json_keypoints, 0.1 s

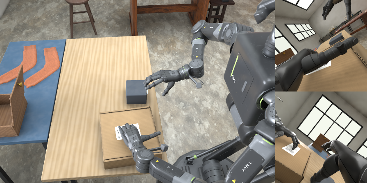R 367 -163 186, 64 12 -76, 75 15 65, 96, tips 15 -12 123, 21 106 124, 4 106 125, -13 107 121, -28 103 103. L 492 7 65, 14 -53 -83, -28 79 -55, 44, tips 123 -19 41, 21 -77 125, 4 -79 124, -13 -79 122, -29 -103 103. Base. Camera 509 689 1088, -4 -69 -73, -100 7 0
{"right": {"points": [290.5, -177.4, 277.5, 323.3, -171.1, 148.4, 410.1, -154.1, 223.5], "thumb": [14.8, -12.3, 122.7], "index": [20.9, 105.7, 124.2], "middle": [4.1, 106.3, 125.0], "ring": [-12.8, 106.6, 121.3], "little": [-27.8, 103.1, 102.9]}, "left": {"points": [475.5, 71.2, 165.0, 483.1, 32.3, 47.3, 501.2, -17.9, 82.4], "thumb": [123.3, -19.1, 41.0], "index": [21.1, -77.4, 125.4], "middle": [4.1, -78.6, 124.4], "ring": [-12.6, -78.8, 122.0], "little": [-29.1, -103.1, 102.7]}, "base": [0.0, 0.0, 0.000]}

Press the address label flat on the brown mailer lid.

{"right": {"points": [290.3, -177.3, 277.2, 323.2, -171.0, 148.2, 410.0, -154.0, 223.3], "thumb": [14.8, -12.5, 122.7], "index": [20.8, 105.9, 123.6], "middle": [4.1, 106.1, 124.8], "ring": [-12.7, 106.6, 121.1], "little": [-28.1, 104.8, 102.6]}, "left": {"points": [474.8, 70.5, 155.7, 481.9, 32.3, 37.8, 500.0, -18.0, 72.3], "thumb": [123.6, -19.1, 41.1], "index": [21.0, -77.2, 125.4], "middle": [4.1, -77.6, 125.9], "little": [-28.4, -104.8, 102.2]}, "base": [0.1, 0.1, 0.000]}
